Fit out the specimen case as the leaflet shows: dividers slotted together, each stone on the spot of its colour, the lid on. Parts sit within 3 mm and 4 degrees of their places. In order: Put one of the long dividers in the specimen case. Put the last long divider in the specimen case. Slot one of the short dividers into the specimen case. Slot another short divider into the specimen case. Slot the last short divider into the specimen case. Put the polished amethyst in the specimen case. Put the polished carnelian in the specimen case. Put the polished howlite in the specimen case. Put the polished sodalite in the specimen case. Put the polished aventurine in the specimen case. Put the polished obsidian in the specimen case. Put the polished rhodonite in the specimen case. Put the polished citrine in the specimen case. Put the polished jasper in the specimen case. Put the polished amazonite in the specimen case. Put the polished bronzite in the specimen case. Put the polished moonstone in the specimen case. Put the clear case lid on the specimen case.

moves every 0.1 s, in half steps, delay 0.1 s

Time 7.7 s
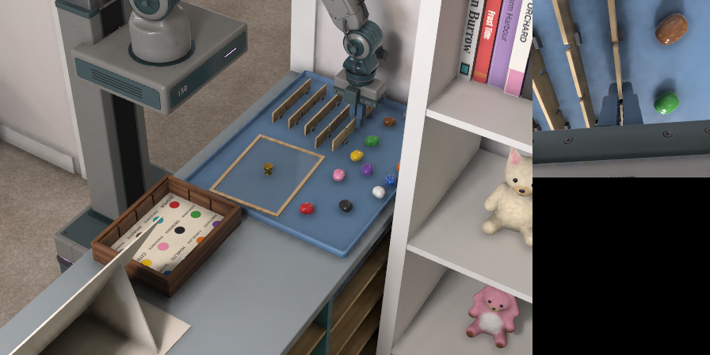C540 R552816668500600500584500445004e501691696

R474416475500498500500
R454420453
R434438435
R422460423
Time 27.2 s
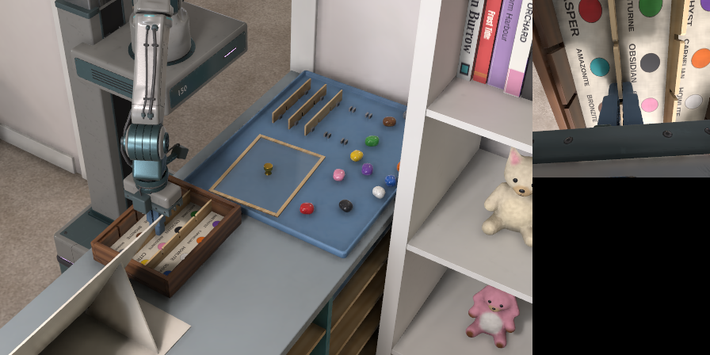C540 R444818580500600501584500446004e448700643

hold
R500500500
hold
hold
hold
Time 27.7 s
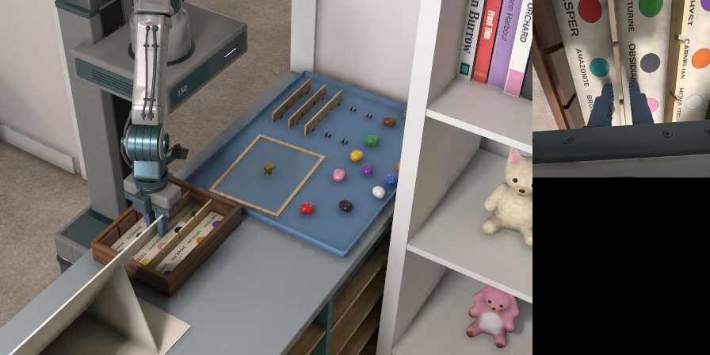C540 R444819580500600501584500446019e447700643

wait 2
R500488502
R500474502
R500454500
R504440503500500500507
R520432522
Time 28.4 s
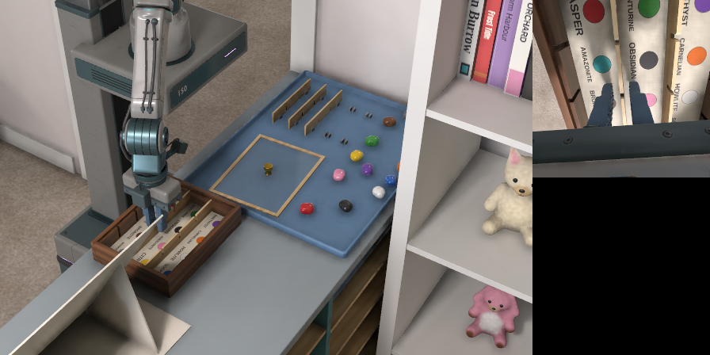C540 R444812580500600501584500446021e447695647

R541434546
R561450568
R571470580
R578486587
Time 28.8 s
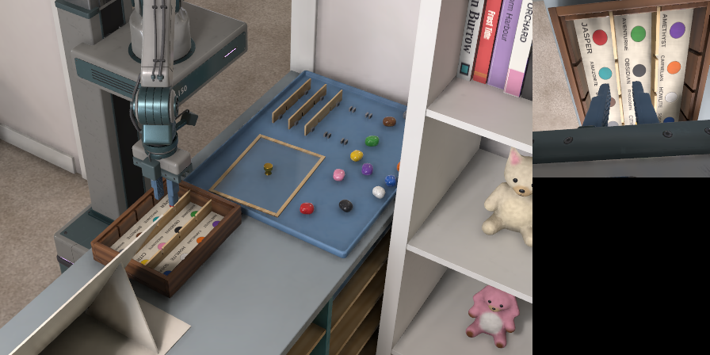C540 R453801590500600501584500446026e452685659

R580492587
R580498587
R578500587
R578500587
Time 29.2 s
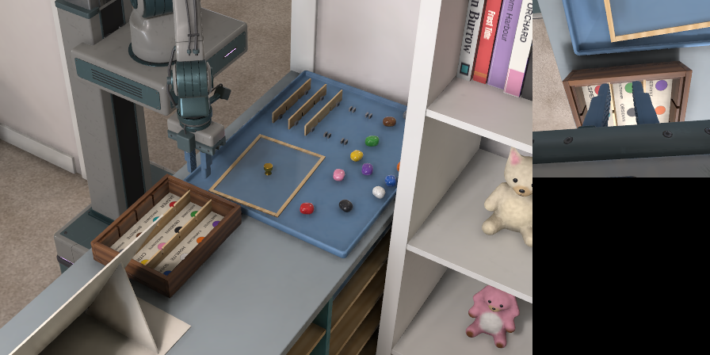C540 R469799608500600500584500446026e459678670

R578498587
R579500589
R580500587500502500500
R577500589
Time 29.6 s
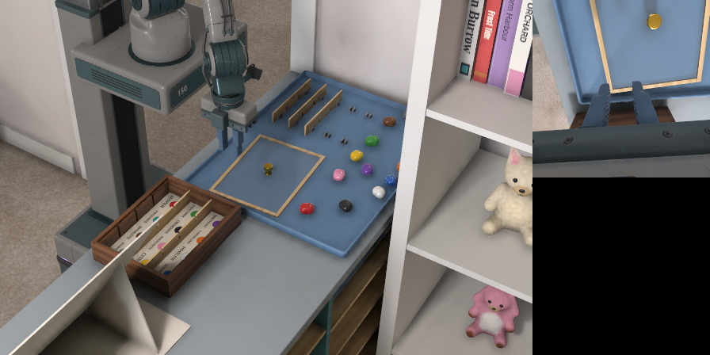C540 R485799626500600500584500446026e464674681

R578500587
R578500587e519492540
R580500587
R577500589
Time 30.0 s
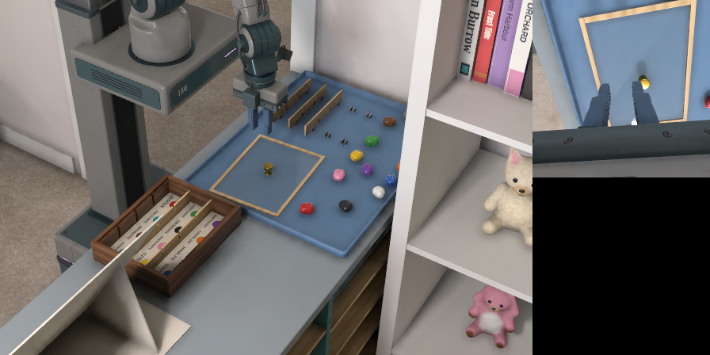C540 R500799643500600500584500446026e469672690

R579500589
R578500587
R578502587
R578504587
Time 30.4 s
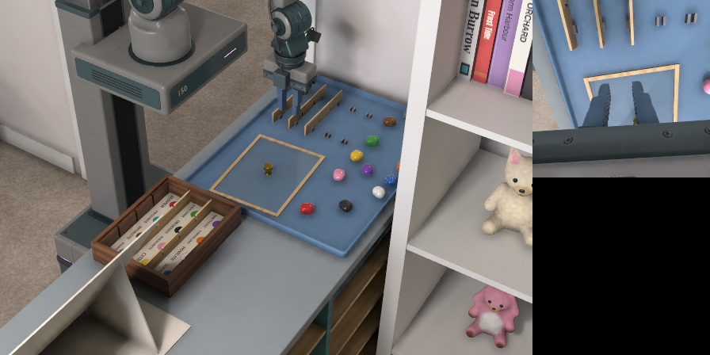C540 R516799661500600500584500446026e475673698

R578508587
R571516580
R561522568
R541526546
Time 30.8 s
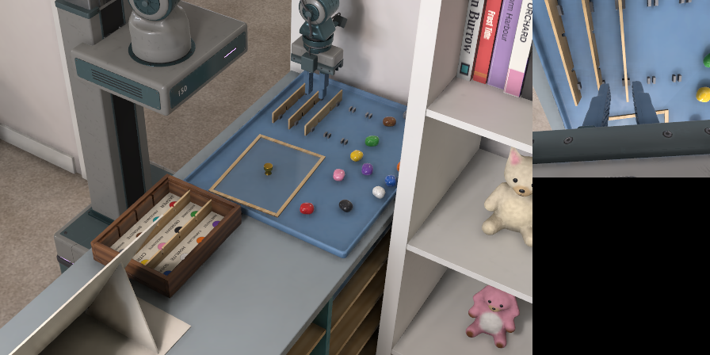C540 R531802678500600500584500446026e483675705

R522524524
R506516509
hold
hold
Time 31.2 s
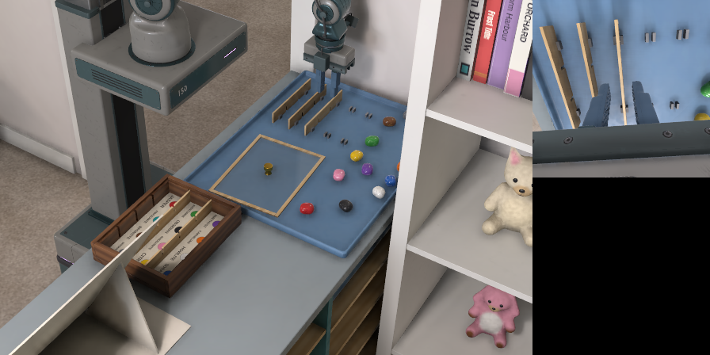C540 R535806683500600500584500446026e487677706

hold
R496516491
R491536484
R489556484
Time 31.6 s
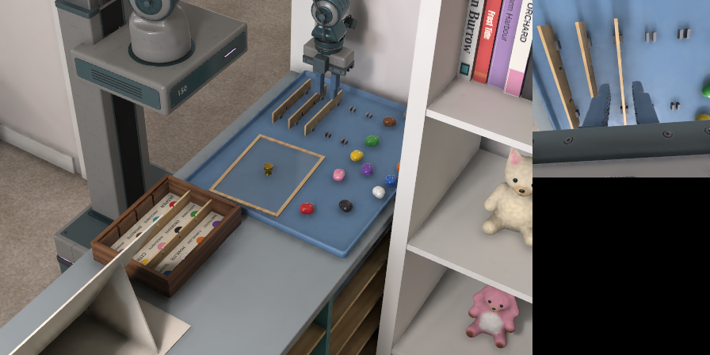C540 R535809682500600500584500446026e489679704

R492562488
R497556495
R500540498
R500520500
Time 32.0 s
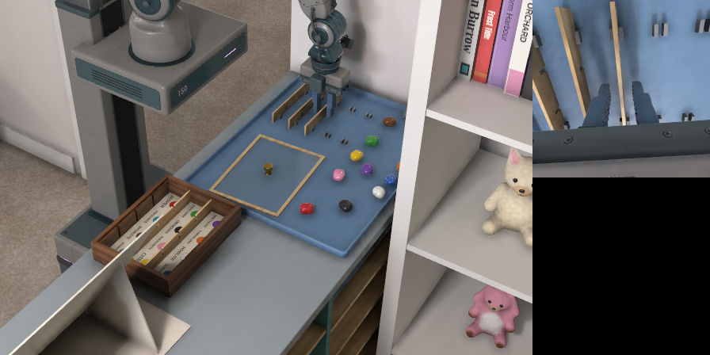C540 R534821680500600500584500446026e495685700

hold
hold
hold
R500500500500502500475
hold
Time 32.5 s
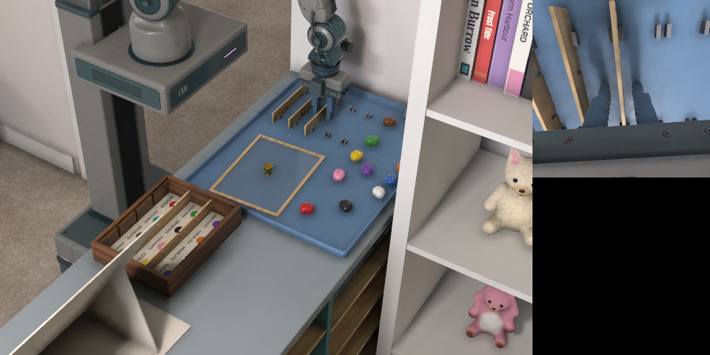C540 R534821680500600500584500445020e496685700

R500500500500500500500
hold
hold
hold
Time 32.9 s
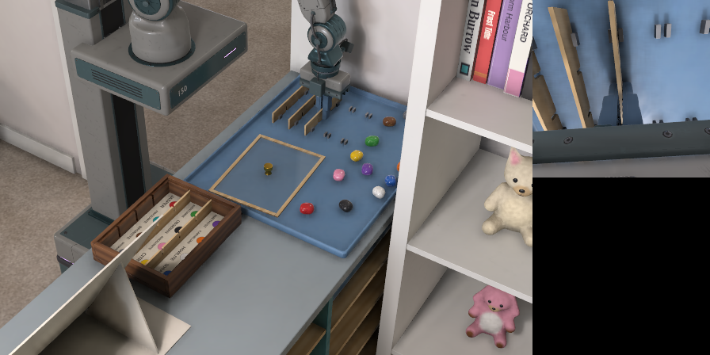C540 R534821680500600500584500445003e496685700

R500492500
R500484500
R500472500
R498462498
R490436488500496500500
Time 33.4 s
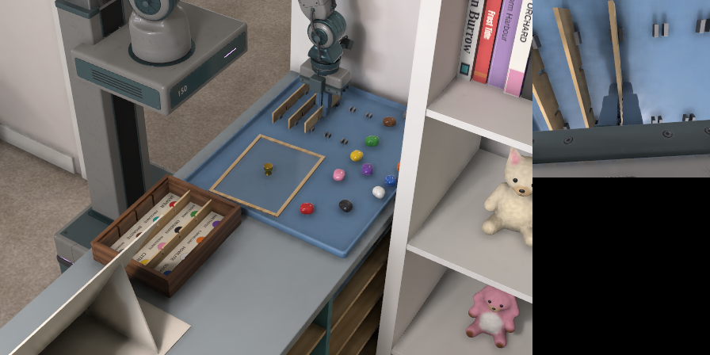C540 R534817680500600500584500445003e493682702

R478418474500490500500e433454498
R461420448500480500500
R444438427500470502500
R432460415502464502500
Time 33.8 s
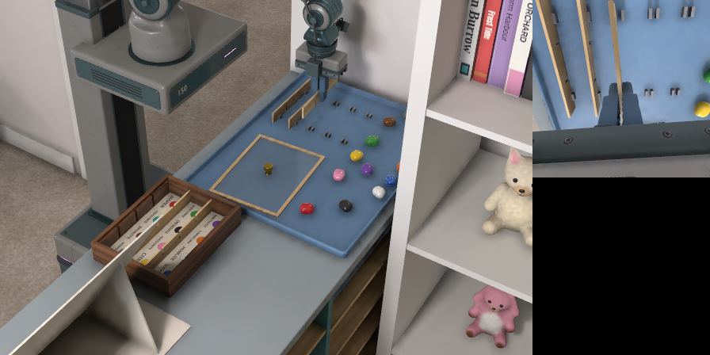C540 R528802673500600500589500454003e479674699

R427476410502462502500
R425490407500460502500
R427496408500460500500
R427498408500460500500
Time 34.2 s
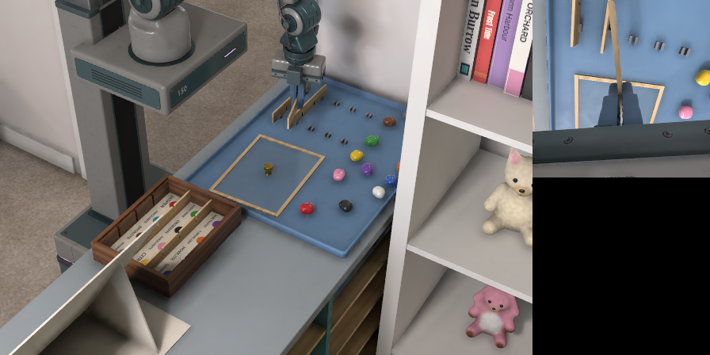C540 R513798655499600501598501480003e470672691

R426500405500460500500
R426500405500460502500
R425500407500460502500
R425500407500460502500
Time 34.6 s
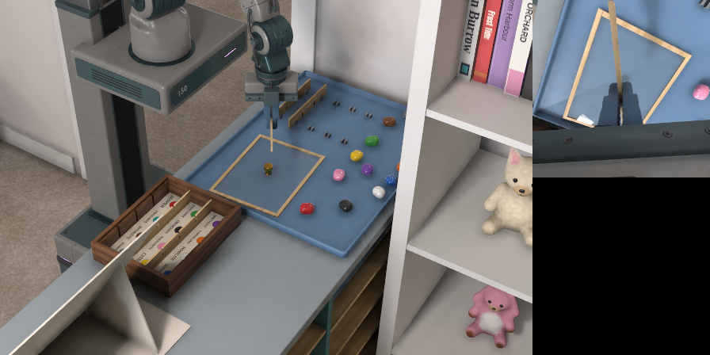C540 R498797636499600501600501508003e463674681

R425500407500460500500
R425500407500460500500
R428500406500460500500
R427500408500460502500
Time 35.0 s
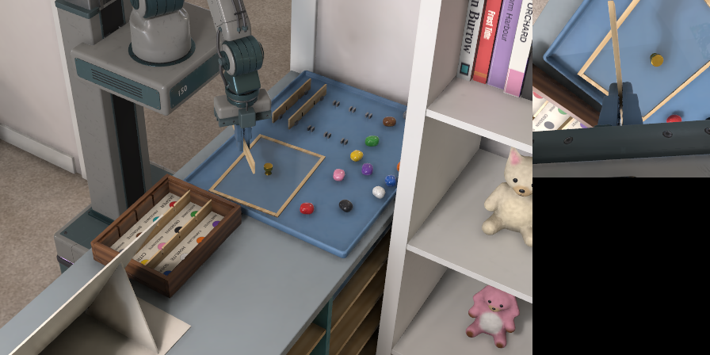C540 R482798614499600502592501539003e456677670

R425500407500460502500
R425500407500460500500
R425500407500460500500
R427500408500460500500
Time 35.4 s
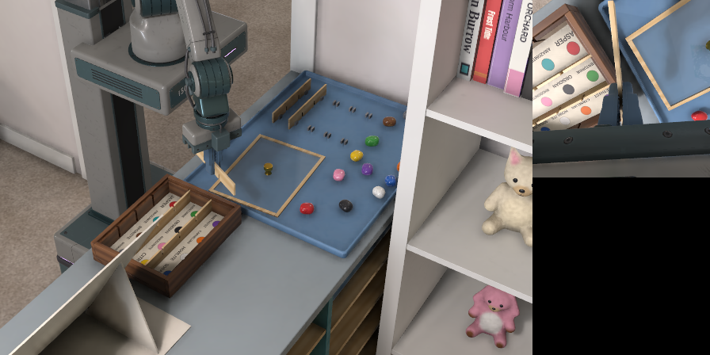C540 R468798598498600502580500560003e448683659

R427502408500460500500
R427504408500462500500
R428506412500468500500
R440508424500476500500
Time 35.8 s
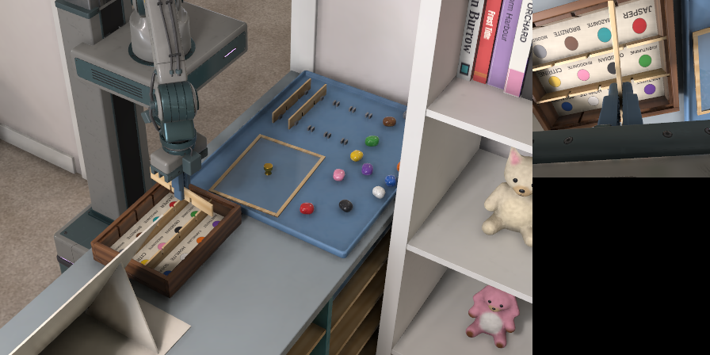C540 R454798579498600502560500580003e440692648

R450512438500484500500
R462514453
R472516464
R482518476
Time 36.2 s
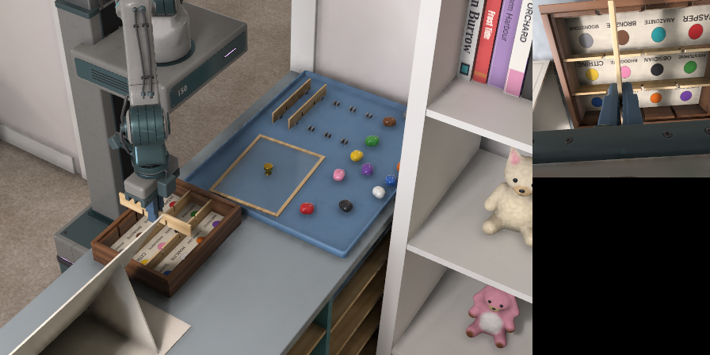C540 R443801566498600503553499585003e436701642

R488520486
R495514493
hold
hold
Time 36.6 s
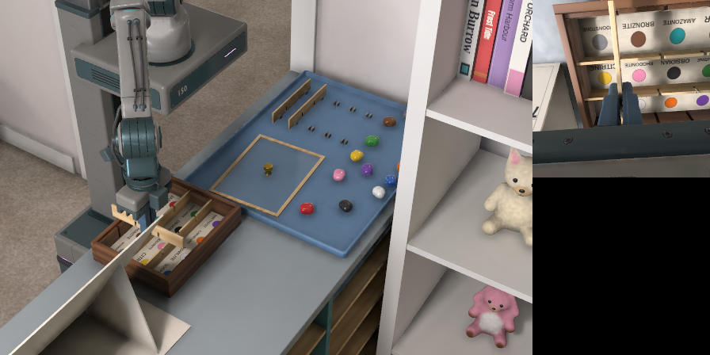C540 R442804564497600502553499585003e435703640

hold
R500498500500498500500
R500502500
R502512500500502502500
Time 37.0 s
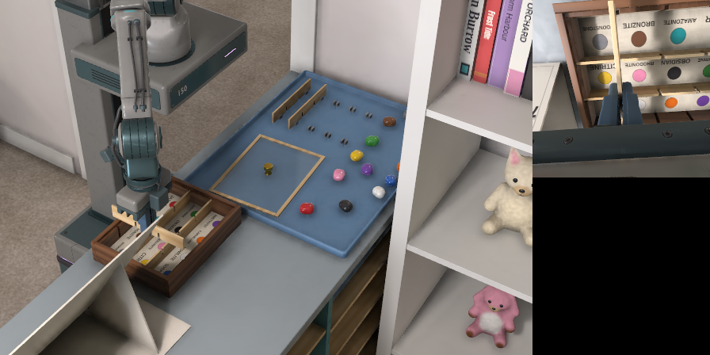C540 R442804564497600502552499585003e435703640

R502524502500504502500
R502526500
R500520500500502500500
R502512498
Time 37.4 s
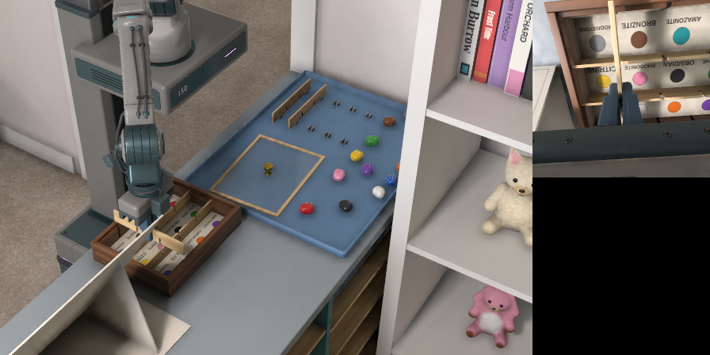C540 R442809564497600502554500584003e436705638

hold
R502502498
R500500500
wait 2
R500500500
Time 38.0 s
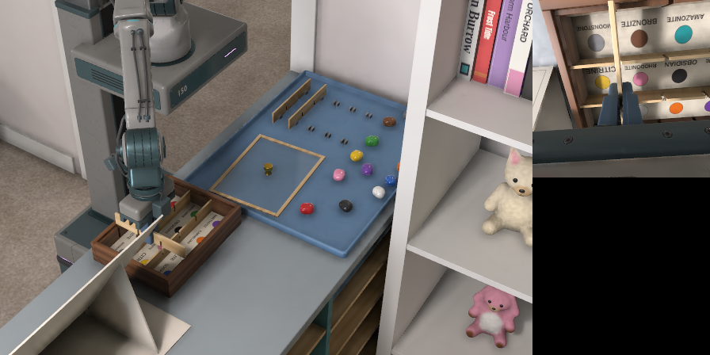C540 R443809564497600502554500584003e436706638

R500504500
R500506500
R500510500498500498500e488504498
R500510500
R500512502498500498500
